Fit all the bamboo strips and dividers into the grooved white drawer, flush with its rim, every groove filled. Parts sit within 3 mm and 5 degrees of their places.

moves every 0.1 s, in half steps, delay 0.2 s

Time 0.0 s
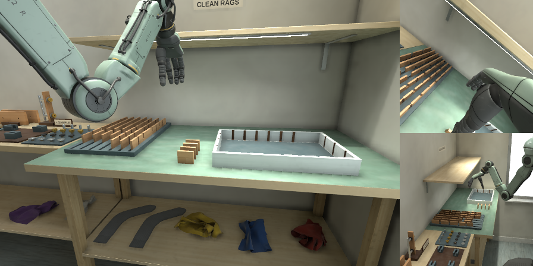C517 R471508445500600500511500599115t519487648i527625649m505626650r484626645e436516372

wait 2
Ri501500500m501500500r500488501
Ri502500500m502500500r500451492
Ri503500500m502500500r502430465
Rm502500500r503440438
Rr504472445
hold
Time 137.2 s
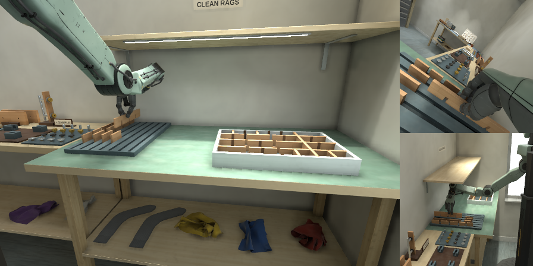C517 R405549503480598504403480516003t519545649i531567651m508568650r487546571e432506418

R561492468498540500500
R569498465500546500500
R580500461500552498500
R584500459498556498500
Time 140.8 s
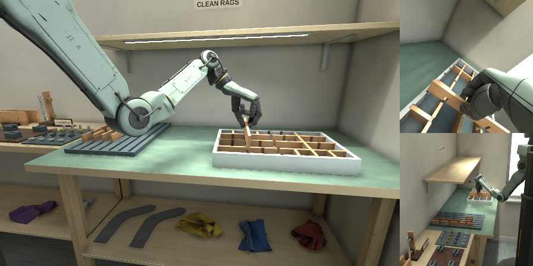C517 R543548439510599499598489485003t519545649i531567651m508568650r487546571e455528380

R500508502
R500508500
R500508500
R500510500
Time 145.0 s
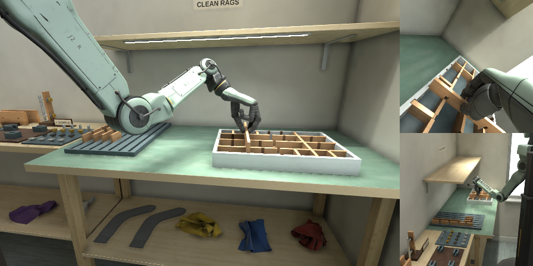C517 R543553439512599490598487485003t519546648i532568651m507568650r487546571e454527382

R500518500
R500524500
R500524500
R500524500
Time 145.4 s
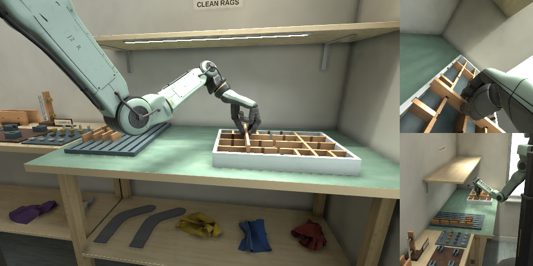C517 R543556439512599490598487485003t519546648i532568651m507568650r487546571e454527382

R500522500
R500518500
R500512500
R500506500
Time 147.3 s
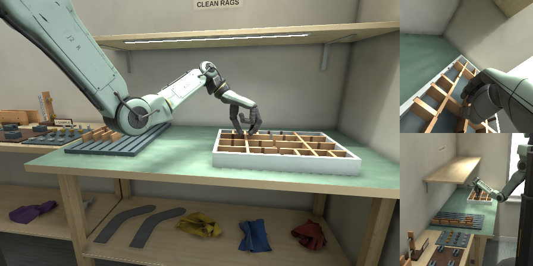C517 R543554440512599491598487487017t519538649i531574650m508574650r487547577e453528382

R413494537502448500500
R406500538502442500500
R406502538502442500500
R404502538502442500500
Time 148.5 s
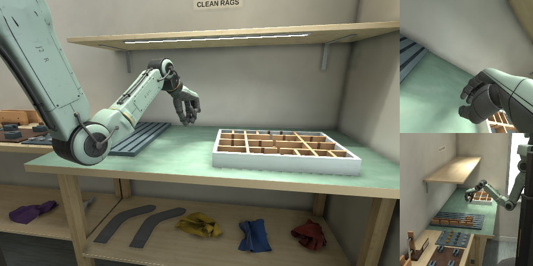C517 R484550465512599511544484588015t520539649i531574650m508573650r487548580e432540363

R406500542502442504500
R408502541502442504500
R408502541502442504500
R408500543502442504500
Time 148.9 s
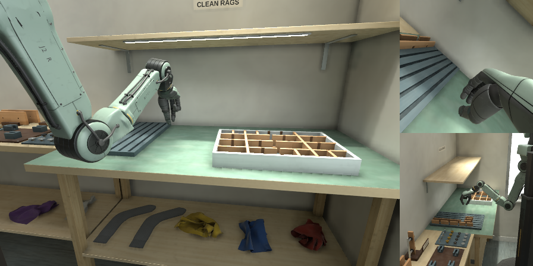C517 R463551475505599516501484599015t520539649i531574650m508573650r487548580e432539366

R406500542502442504500
R406502540500442504500
R408502543500442504500
R408500545500440506500
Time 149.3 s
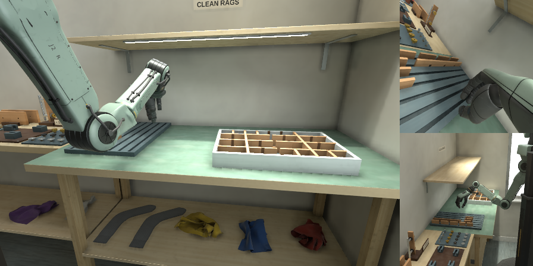C517 R442551484497598517459483589015t520539649i531574650m508573650r487548580e433536375

R406500542500440506500
R406500542500442504500
R408498543500444504500
R416498539500448504500
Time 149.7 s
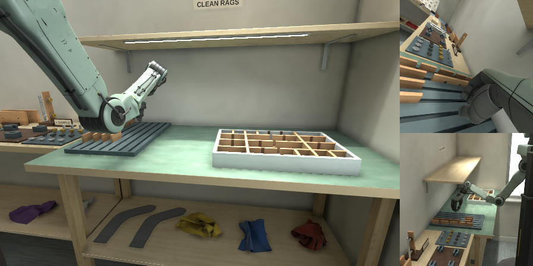C517 R421551493487598513424482562015t520539649i531574650m508573650r487548580e433529390

R425500535500454502500
R435504532498460502500
R443506526500464502500
R459514518500474502500
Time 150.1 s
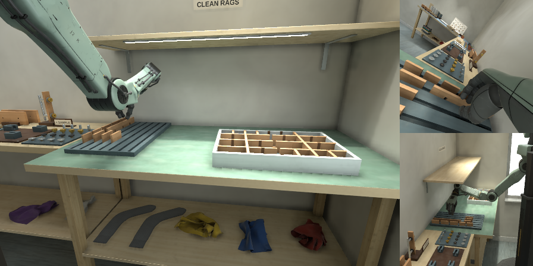C517 R403551501482598507406481529015t520539649i531574650m508573650r487548580e430516408

R478524509500488502500
R492520504500496500500
R500508500
hold
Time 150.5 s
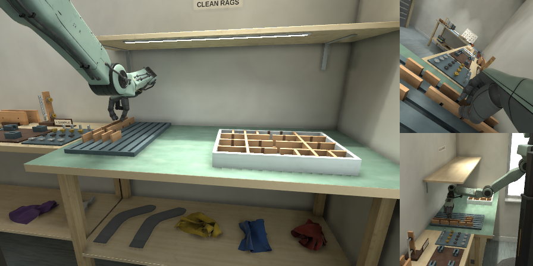C517 R395555505480598503403480514015t520539649i531574650m508573650r487548580e428506418

hold
R500502500
R500512500
R500524500
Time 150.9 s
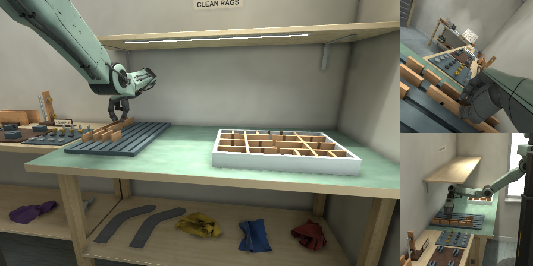C517 R395556505481598503403480514015t520539649i531574650m508573650r487548580e427505419

R500526500
R500520500
R500512500
R500508500
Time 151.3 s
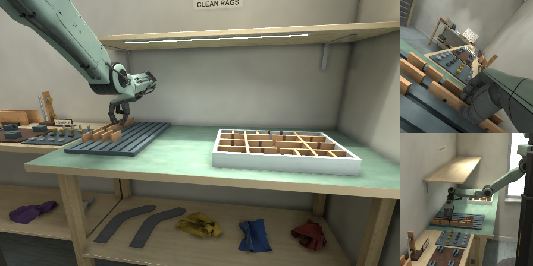C517 R395560505480598503403480514015t520539649i531574650m508573650r487548580e427505419

hold
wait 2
Rt500503500i500496500m500496500
Rt500505500i500494500m500494500
Ri500494500
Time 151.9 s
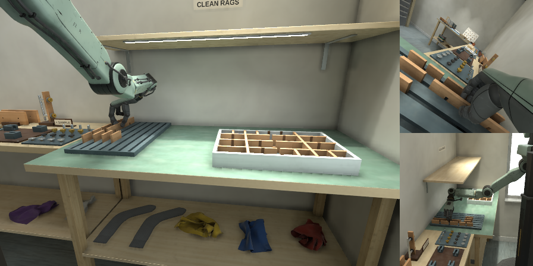C517 R395562505481598503403480514015t520539649i531574650m508573650r487548580e427505419

Rt500504500i500494500m500494500
Rt500499500m500499500
Rt500507498i499496498m499496498r500501499
Rt501516495i498493497m499494496r500500497
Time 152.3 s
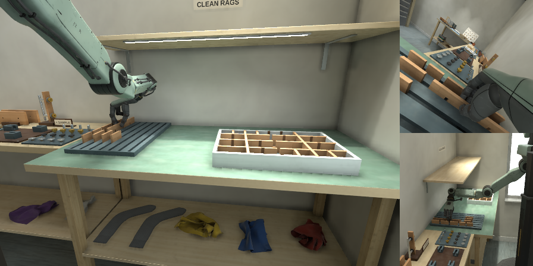C517 R395562505481598503403480514006t520542649i531568651m508568651r487548580e427505419

Rt502522492i498491496m499491495r500500496
hold
Rt502521493i498490496m499491496r500500496
Rt502520493
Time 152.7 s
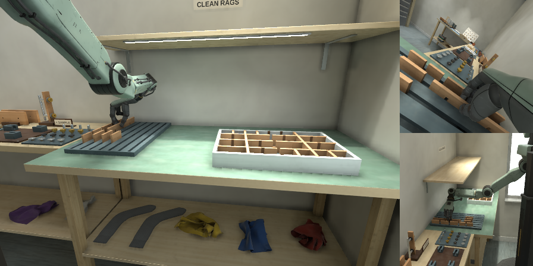C517 R395562505481598503403480514004t519544649i531566650m508567650r487548577e427505419

Rr500500497
Rr500501497
Rr500497498
hold
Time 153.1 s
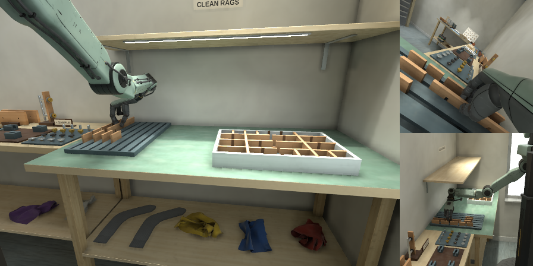C517 R395562505481598503403480514003t519544648i531566650m507567650r487548573e427505419

hold
hold
hold
hold
hold
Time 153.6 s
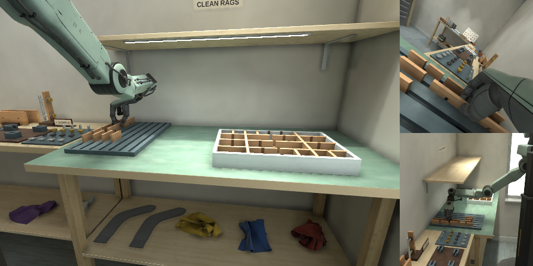C517 R395562505481598503403480514003t519544648i531566650m507567650r487545571e427505419

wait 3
R500494500
R500490500
R500482500
R500474498
R500466498
R500462500
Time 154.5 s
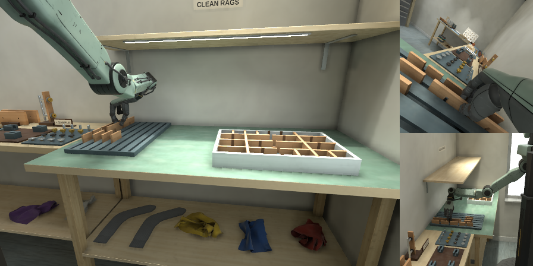C517 R395560505481598503403480514003t519544648i531566650m507567650r487545571e427505419

R500462500
R504466498500502500500
R522470491500512500500
R543474482500522500500
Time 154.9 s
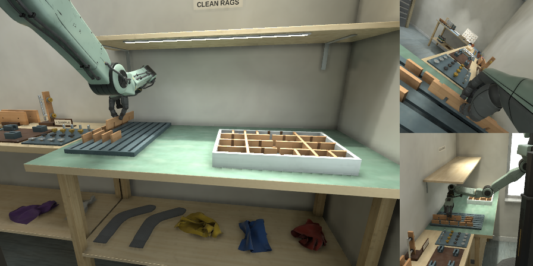C517 R395552505481598503403480514003t519544648i531566650m507567650r487545571e427505419

R563484472500532500500
R579492467500540500500
R592498461498548500500
R602500458498554498500
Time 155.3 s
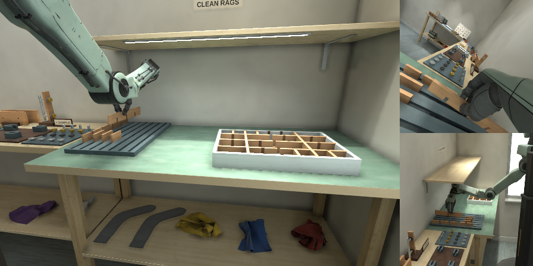C517 R404546501482598506406481529003t519544648i531566650m507567650r487545571e431514411

R608500456498556498500
R608500456498556498500
R608502456498556498500
R608502456498556498500
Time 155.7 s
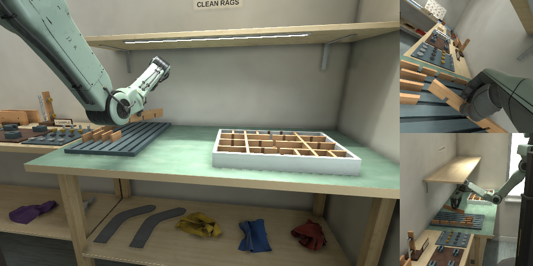C517 R426546492486598512425482564003t519544648i531566650m507567650r487545571e436526393

R608500456498556498500
R610500456496558498500
R610502458496558498500
R610502458498558498500
